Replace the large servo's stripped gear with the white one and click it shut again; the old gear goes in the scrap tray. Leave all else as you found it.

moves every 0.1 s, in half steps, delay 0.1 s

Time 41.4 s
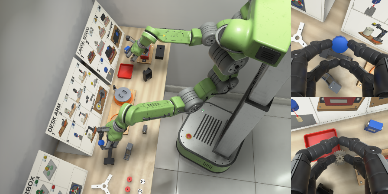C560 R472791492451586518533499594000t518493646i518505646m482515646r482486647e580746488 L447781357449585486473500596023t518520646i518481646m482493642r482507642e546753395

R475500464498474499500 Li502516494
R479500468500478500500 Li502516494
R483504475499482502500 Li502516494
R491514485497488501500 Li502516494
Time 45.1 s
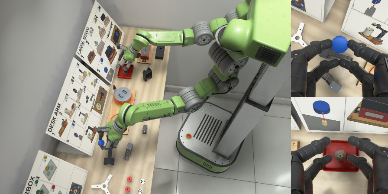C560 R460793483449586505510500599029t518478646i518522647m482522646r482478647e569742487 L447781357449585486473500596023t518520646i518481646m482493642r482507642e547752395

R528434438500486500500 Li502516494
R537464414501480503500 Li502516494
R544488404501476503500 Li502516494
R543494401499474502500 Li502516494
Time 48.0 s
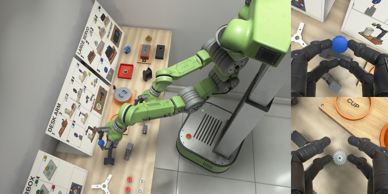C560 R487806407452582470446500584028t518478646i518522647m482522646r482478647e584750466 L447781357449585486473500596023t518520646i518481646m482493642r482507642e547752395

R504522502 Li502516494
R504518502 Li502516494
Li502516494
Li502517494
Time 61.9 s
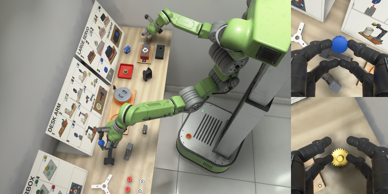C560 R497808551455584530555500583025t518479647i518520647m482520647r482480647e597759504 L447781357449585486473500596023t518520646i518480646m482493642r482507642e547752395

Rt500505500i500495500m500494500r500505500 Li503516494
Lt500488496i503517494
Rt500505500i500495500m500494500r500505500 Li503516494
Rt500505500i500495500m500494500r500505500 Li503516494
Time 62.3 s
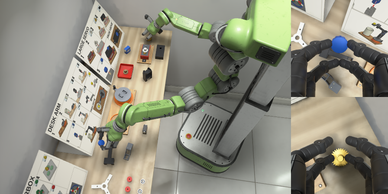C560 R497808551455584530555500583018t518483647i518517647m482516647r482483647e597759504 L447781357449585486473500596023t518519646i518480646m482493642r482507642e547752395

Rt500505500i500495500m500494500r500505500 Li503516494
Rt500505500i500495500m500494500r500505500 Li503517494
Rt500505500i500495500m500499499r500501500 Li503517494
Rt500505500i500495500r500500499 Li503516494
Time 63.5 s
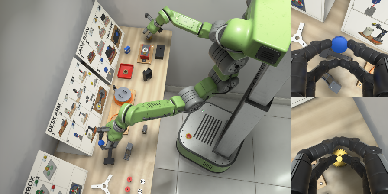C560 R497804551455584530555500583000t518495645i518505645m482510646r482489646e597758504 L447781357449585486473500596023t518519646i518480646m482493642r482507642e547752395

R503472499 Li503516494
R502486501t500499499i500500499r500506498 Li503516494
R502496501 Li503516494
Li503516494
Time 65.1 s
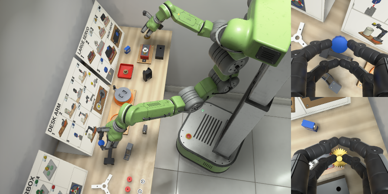C560 R494788535450584520539501592000t518493644i518505644m482511647r482488647e597755501 L447781357449585486473500596023t518519646i518480646m482493642r482507642e547752395

R494502451497484501500t500510494i500485491m500476487r500524488 Li503516494
R498508471497488501500t500503498i500495497m500486494r500514494 Li503516494
R501516487t500496501i500504501m500495498r500505498 Li503516494
R502514496 Li503516494
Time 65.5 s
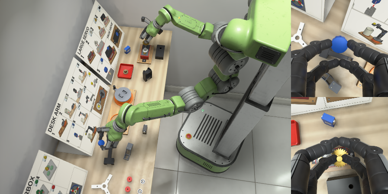C560 R492789524448584513529502596000t518494644i518505644m482511647r482489647e598756499 L447781357449585486473500596023t518519646i518480646m482493642r482507642e547752395

R503504499i500503501m500494498r500506498 Li503516494
Rt500507497i500490496m500483493r500517493 Li503516494
Rt500517491i500477487m500471484r500529484 Li503516494
Rt500521489i500472482m500465478r500535479 Li503516494
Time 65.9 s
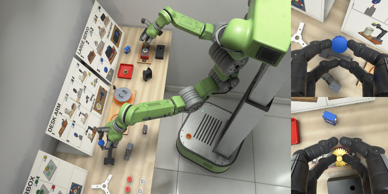C560 R492791524448584513528503596000t518492644i518507644m482511647r482488647e598756499 L447781357449585486473500596023t518519646i518480646m482493642r482507642e547752395

Rt500513493i500481489m500473485r500527485 Li503516494
Rt500505498i500491496m500482492r500518492 Li503516494
Rt500498501i500501501m500492497r500508497 Li503516494
R502500501503498499500t500496501i500504502m500494498r500505498 Li503516494
R500504500503496497500 Li503516494
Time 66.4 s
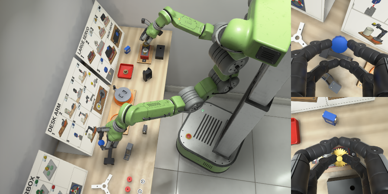C560 R492791524448584513528503596000t518493644i518506644m482511647r482488647e598756499 L447781357449585486473500596023t518519646i518480646m482493642r482507642e547752395

R500506500503496497500t500502498i500497498m500488495r500512495 Li503516494
R503506499t500513494i500482490m500476487r500525488 Li503516494
R504506500t500521488i500471481m500465478r500536478 Li503516494
R504504502t500516491i500477485m500468481r500532481 Li503516494
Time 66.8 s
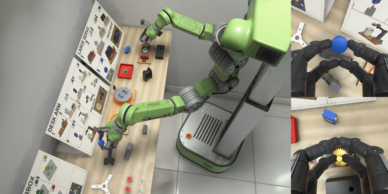C560 R492793524449585514526500597000t518494643i518505643m482511647r482489647e597756499 L447781357449585486473500596023t518519646i518480646m482493642r482507642e547752395

R502504501t500509496i500486493m500477489r500523489 Li503516494
R502506501t500501500i500496499m500487495r500513495 Li503516494
R502506501t500496502i500504502m500494498r500505498 Li503516494
Rt500496501 Li503516494
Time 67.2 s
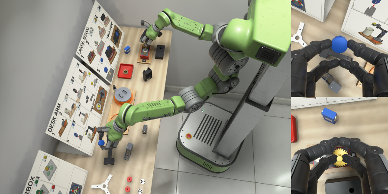C560 R492794524449585513526500597000t518493644i518506644m482511647r482489647e598757499 L447781357449585486473500596023t518519646i518480646m482493642r482507642e547752395

Li503516494
R504498500t500508496i500489494m500482491r500519491 Li503516494
Rt500518491i500476486m500470483r500530483 Li503516494
Rt500521489i500472482m500465478r500535479 Li503516494
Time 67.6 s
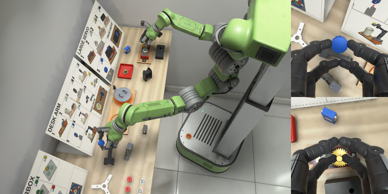C560 R492794524449585513526500597000t518493643i518505643m482511647r482488647e598757499 L447781357449585486473500596023t518519646i518480646m482493642r482507642e547752395

R502502501t500512494i500483490m500474486r500526486 Li503516494
R502506501t500504498i500492497m500483493r500517493 Li503516494
R502508501t500497501i500502502m500493498r500507498 Li503516494
R504506502t500496501i500504502m500494498r500505498 Li503516494
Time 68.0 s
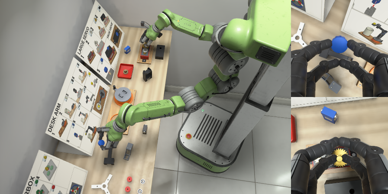C560 R492796524449585513526500597000t518493644i518506644m482511647r482488647e598757499 L447781357449585486473500596023t518519646i518480646m482493642r482507642e547752395

R504506502r500506498 Li503516494
R503504499t500504498i500495497m500487494r500513494 Li503516494
R503502499t500514493i500481489m500475486r500526487 Li503516494
Rt500522488i500471481m500465477r500536478 Li503516494
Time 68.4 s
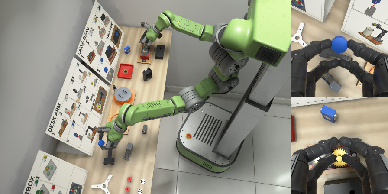C560 R492797524449585514526500597000t518493644i518506644m482511647r482488647e598757499 L447781357449585486473500596023t518519646i518480646m482493642r482507642e547752395

Rt500516492i500478487m500469482r500531483 Li503516494
Rt500508496i500487493m500478489r500522489 Li503516494
Rt500501499i500497499m500488495r500512495 Li503516494
Rt500496501i500504502m500495498r500505498 Li503516494
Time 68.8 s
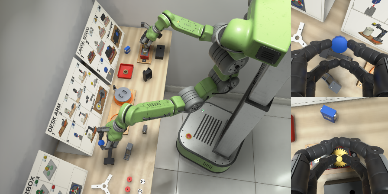C560 R492797524449585514526500597000t518494643i518505643m482510646r482489646e598757499 L447781357449585486473500596023t518519646i518480646m482493642r482507642e547752395

Li503516494
Rt500494502i500506502m500497499r500503499 Li503516494
Rt500490502i500511502m500503499r500497499 Li503516494
Rt500487502i500514502m500508500r500493500 Li503516494
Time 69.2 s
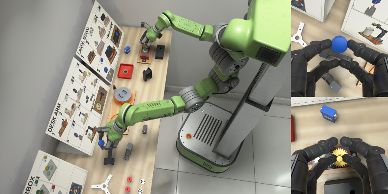C560 R492797524449585513526500597005t518489645i518510645m482512647r482488647e598757499 L447781357449585486473500596023t518519646i518480646m482493642r482507642e547752395

Rm500509500r500492500 Li503516494
Li503516494
Rt500499500i500502500m500503500 Li503516494
Rr500499500 Li503516494
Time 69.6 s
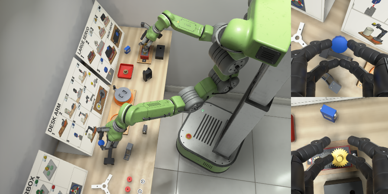C560 R492797524449585513526500597029t518478646i518522647m482520647r482480646e598757499 L447781357449585486473500596023t518519646i518480646m482493642r482507642e547752395

Rt500501500i500499500 Li503516494
Li503516494
Li503516494
R504496502t500497500i500503500m500503500r500496500 Li503516494
R506480501t500492500i500508499m500509500r500491500 Li503516494
R512464499501498498500t500487500i500513499m500514500r500486500 Li503516494
R538468493499496493500t500484500i500517500m500518500r500483500 Li503516494
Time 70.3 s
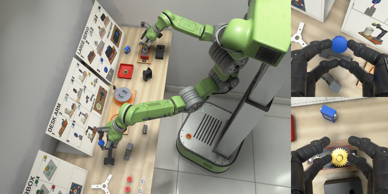C560 R492795524449585513526500597033t518475646i518524647m482523647r482476646e598757499 L447781357449585486473500596023t518519646i518480646m482493642r482507642e547752395

R569482490496494485500t500483500i500518500m500519500r500481500 Li503516494
R589494488496492480500t500482500i500519500m500519500r500481500 Li503516494
R593498485497490479500t500482500i500519500m500519500r500481500e545488492 Li503516494e498502499
R587504487497490479500t500484500i500518500m500517500r500482500 Li503516494
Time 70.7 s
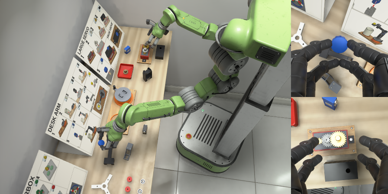C560 R505791522456589510522500598073t518455646i518544647m482545647r482455647e605756498 L447781357449585486473499596023t518519646i518480646m482493642r482507642e547752395

R576508488496492480500t500488500 Li503516494
R552524493497494488500 Li503516494
R526540496499498493500 Li503516494
R512544499t500501500 Li503516494
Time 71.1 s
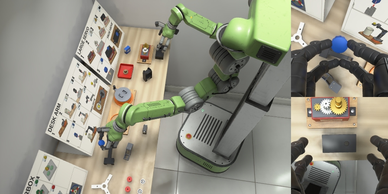C560 R520793519466594506515500599107t518438647i518561647m482561647r482438647e613755496 L447781357449585486473499596023t518519646i518480646m482493642r482507642e547752395

R504534500t500501500 Li503516494
R504520500 Li503516494
Li503516494
R502500501 Li503516494
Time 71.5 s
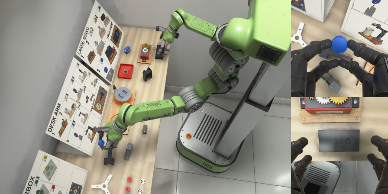C560 R521801519468595505516500599107t518438647i518562647m482561647r482438647e615757495 L447781357449585486473500596023t518519646i518480646m482493642r482507642e546752395

Li503516494
R502500501 Li503516494
R496510500498500499500 Li503516494
R488522501 Li503516494
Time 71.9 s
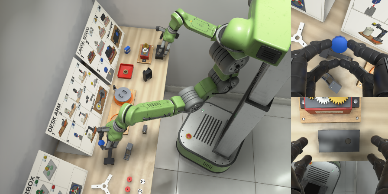C560 R521801519468594506516499599107t518438647i518562647m482561647r482438647e614757495 L447781357449585486473500596023t518519646i518480646m482493642r482507642e547752395

R486532502 Li503516494
R486536502 Li503516494
R493534501 Li503516494
R500530500 Li503516494
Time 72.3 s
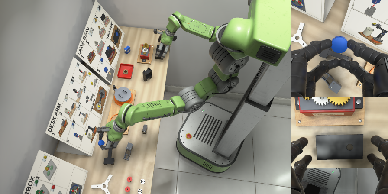C560 R518807519469595505516500599108t518438647i518562647m482561647r482438647e612758496 L447781357449585486473500596023t518519646i518480646m482493642r482507642e547752395

R502524501 Li503516494
R502518501 Li503516494
Li503516494
Li503516494
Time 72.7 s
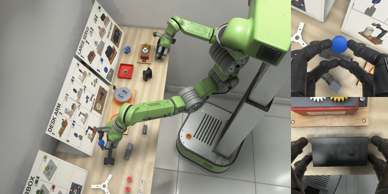C560 R517813519468595505516500599108t518438647i518562647m482561647r482438647e612760496 L447781357449585486473500596023t518519646i518480646m482493642r482507642e547752395

Li503516494
Rt500505500i500495500m500496500r500504500 Li503516494
Rt500511500i500490500m500491500r500510500 Li503516494
Rt500511500i500488500m500489500r500511500 Li503516494
Rt500508500i500495500m500491500r500510500 Li504516494
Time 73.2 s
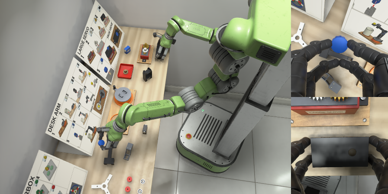C560 R517813519468595505516500599094t518445647i518556647m482556647r482444647e612760496 L447781357449585486473500596023t518519646i518480646m482493642r482507642e547752395

R502500501t500495500i500499500m500500499r500501500 Li504516494
Rt500504501i500485501m500486501r500514501 Li504516494
Rt500516501i500469499m500470499r500529499 Li504516494
Rt500527499i500458494m500459495r500542494 Li504516494
R502496501i500460494r500543494 Li504516494
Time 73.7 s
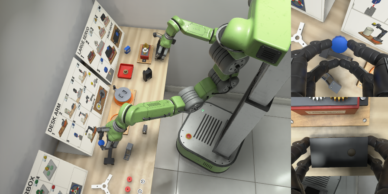C560 R517814519468595505516500599091t518445647i518552647m482552647r482446647e612760496 L447781357449585486473500596023t518519646i518480646m482493642r482507642e547752395

R502490501 Li504516494
R502482501 Li504516494
R504474500 Li504516494
R504468500 Li504516494
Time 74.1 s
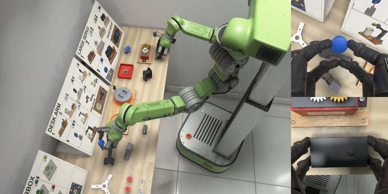C560 R517812519468595505516500599089t518446647i518552647m482552647r482446647e612759496 L447781357449585486473500596023t518519646i518480646m482493642r482507642e547752395

R502464501 Li504516494
R502468501 Li504516494
Li504516494
Li504516494
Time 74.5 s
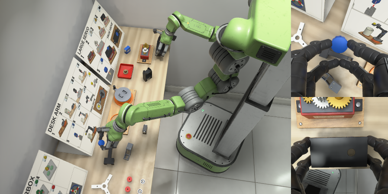C560 R518805519468595505516500599089t518446647i518552647m482552647r482446647e611758496 L447781357449585486473500596023t518519646i518480646m482493642r482507642e547752395

R502500501 Li504516494
Li504516494
R502490501 Li504516494
R502470501 Li504516494
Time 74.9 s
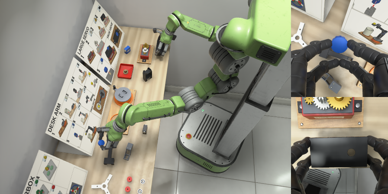C560 R517804519468595505516500599089t518446647i518552647m482552647r482446647e611758496 L447781357449585486473500596023t518519646i518480646m482493642r482507642e547752395

R502450501 Li504516494
R498434499 Li504516494
R483432499 Li504516494
R453442498 Li504516494
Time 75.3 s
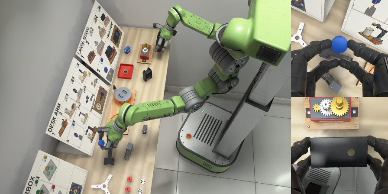C560 R517793519468595505516500599089t518446647i518552647m482552647r482446647e610755497 L447781357449585486473500596023t518519646i518480646m482493642r482507642e547752395

R431460497 Li504516494
R422480497 Li504516494
R427498497 Li504516494
R442516498 Li504516494
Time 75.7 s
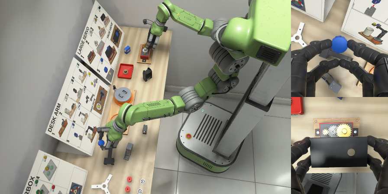C560 R502787518469595505516500599089t518446647i518552647m482552647r482446647e596749499 L447781357449585486473500596023t518519646i518480646m482493642r482507642e547752395

R461528498 Li504516494
R485536500 Li504516494
R497538501500498504500 Li504516494
R502534501 Li504516494
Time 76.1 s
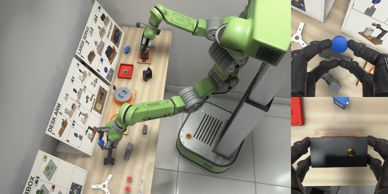C560 R494793518469595505515500599089t518446647i518552647m482552647r482446647e588749500 L447781357449585486473500596023t518519646i518480646m482493642r482507642e547752395

R504522500 Li504516494
Li504516494
R503502499 Li504516494
R502500501 Li504516494
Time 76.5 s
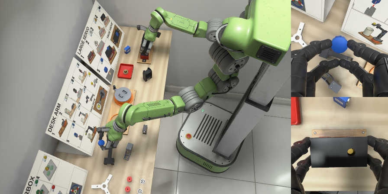C560 R494797518467594505515500599089t518446647i518552647m482552647r482446647e589751500 L447781357449585486473500596023t518519646i518480646m482493642r482507642e547752395

Li504516494
Li504516494
Li504516494
R503502499500502500500 Li504516494
R503506499 Li504516494
R504506500 Li504516494
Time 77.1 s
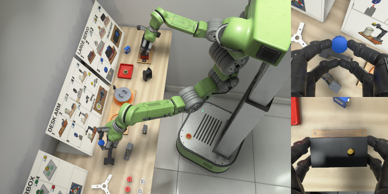C560 R494798518468594505515500599089t518446647i518552647m482552647r482446647e589751500 L447781357449585486473500596023t518519646i518480646m482493642r482507642e547752395

R504506502 Li504516494
R502506501 Li504516494
R502506501 Li504516494
R502506501 Li504516494
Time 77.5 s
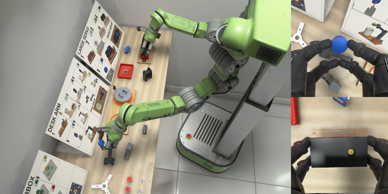C560 R494799518468594505516500599089t518446647i518552647m482552647r482446647e590751500 L447781357449585486473500596023t518519646i518480646m482493642r482507642e547752395

R504506502 Li504516494
Li504516494
R503500499 Li504516494
Li504516494
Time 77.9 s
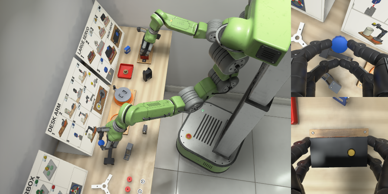C560 R494801518468594505516500599089t518446647i518552647m482552647r482446647e590752500 L447781357449585486473500596023t518519646i518480646m482493642r482507642e547752395

Li504516494
Li504516494
R504502502 Li504516494
R504506502 Li504516494
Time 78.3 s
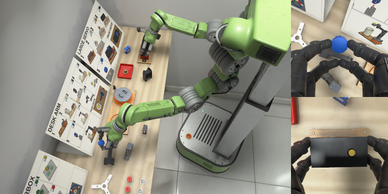C560 R494801518468594505516500599089t518446647i518552647m482552647r482446647e590752500 L447781357449585486473500596023t518519646i518480646m482493642r482507642e547752395

R502506501 Li504516494
R502506501 Li504516494
R503506499 Li504516494
R503506499 Li504516494
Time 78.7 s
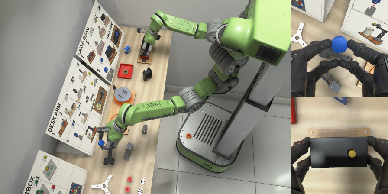C560 R494803518468595505516500599089t518446647i518552647m482552647r482446647e590752500 L447781357449585486473500596023t518519646i518480646m482493642r482507642e547752395

R502508501 Li504516494
R504510502 Li504516494
Li504516494
Li504516494
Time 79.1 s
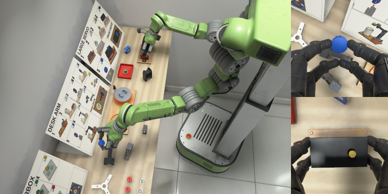C560 R494803518467594505516500599089t518446647i518552647m482552647r482446647e590753500 L447781357449585486473499596023t518519646i518480646m482493642r482507642e547752395

Li504516494
L502498501i504516494
Li504516494
R503502499 Li504516494
R503494499 Li504516494
Li504516494
R503494499 Li504516494
Li504516494
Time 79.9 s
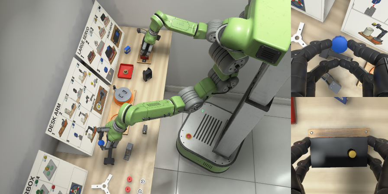C560 R494803518468595505516500599089t518446647i518552647m482552647r482446647e590752500 L447781357449585486473500596023t518519646i518480646m482493642r482507642e547752395

Li504516494
Li504516494
R502496501 Li504516494
R502500501t500520500i500468497m500469497r500535497 Li504516494
Rt500508500i500488500m500488500r500514500 Li504516494
Rt500499500i500501500m500501500r500499500 Li504516494
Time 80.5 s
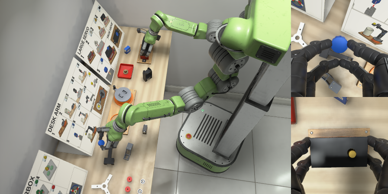C560 R494803518468594505516500599089t518446647i518552647m482552647r482446647e590753500 L447781357449585486473500596023t518519646i518480646m482493642r482507642e547752395

Rt500499500i500501500m500501500r500499500 Li504516494
Rt500498500i500501500m500501500r500498500 Li504516494
Rt500498500i500501500m500501500r500498500 Li504516494
Rt500495500i500504500m500505500r500495500 Li504516494
Rt500493500i500508500m500508500r500493500 Li504516494
Rt500495500i500507500r500495500 Li504516494
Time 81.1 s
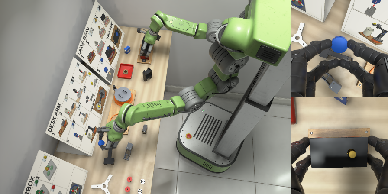C560 R494803518468594505516500599097t518442647i518555647m482555647r482442647e590753500 L447781357449585486473500596023t518519646i518480646m482493642r482507642e547752395

Rm500504500r500498500 Li504516494
Li504516494
Rt500501500 Li504516494
Li504516494
Li504516494
Li504516494
Li504516494
Li504516494
L503498503i504516494
R503480499 L509498519499502497500i504516494
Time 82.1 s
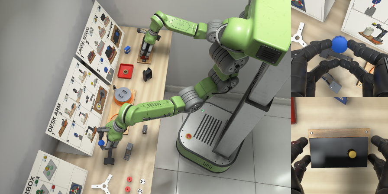C560 R494803518468594505516500599108t518438647i518562647m482562647r482438647e590753500 L447781357449585486473500596023t518519646i518480646m482493642r482507642e547752395

R504458500 L516498542500508496500i504516494
R507436503 L523496565498512495500i504516494
R514428508502502501500 L529498581498514495500i504516494
R536436523501510503500 L531498591497518492500t499487495i504518493m500504498r500496498
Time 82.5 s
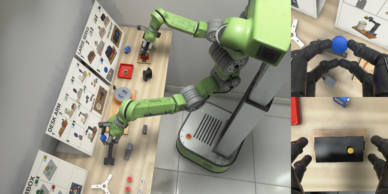C560 R495795518467594505516500599108t518438647i518562647m482562647r482438647e590751500 L450781365450586488478501598023t518519646i518480646m482493642r482507642e549753398

R563452540502516505500 L532498598498518490500t499485494i504522491m500507497r500493497
R580470550503518508500 L533498601500518491500t500482492i504525489m500510495r500490495
R586482553503520508500 L535498602500520491500t500480491i504528487m500513493r500487493
R584490552503520508500 L533498601498520490500t500478490i503531485m500516492r500484492
